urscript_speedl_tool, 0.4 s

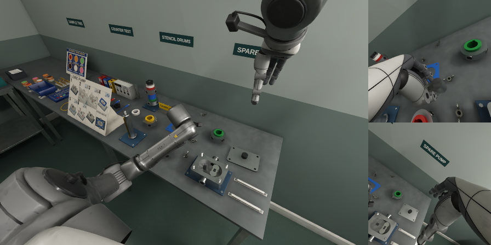R 201 212 381, 0 100 0, 52 0 85, 104, tips 9 -10 133, 25 112 135, 7 113 135, -11 113 131. L 5 591 582, 0 100 0, -11 0 -99, 22, tips 15 -31 134, 25 -69 135, 7 -69 135, -11 -46 60. Base. Head 31 41. Camera 720, 0 66 75, 100 0 0

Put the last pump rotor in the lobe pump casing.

speedl(in_tool([0.000, 0.000, 0.000, 0.00, 0.00, 0.00]), a=5) # right
rq_move(0) # right
set_thumb([0.000, 0.000, 0.000]) # right
set_index([0.000, 0.000, 0.000]) # right
set_middle([0.000, 0.000, 0.000]) # right
set_ring([0.000, 0.000, 0.000]) # right
speedl(in_tool([0.032, 0.040, -0.010, -0.01, 0.00, 0.13]), a=5) # left
rq_move(239) # left
set_thumb([-0.002, 0.002, 0.003]) # left
set_index([0.000, 0.000, 0.000]) # left
set_middle([0.000, 0.000, 0.000]) # left
set_ring([0.000, 0.000, 0.000]) # left
set_base([0.000, 0.000, 0.000])
set_head([0.00, 0.00])
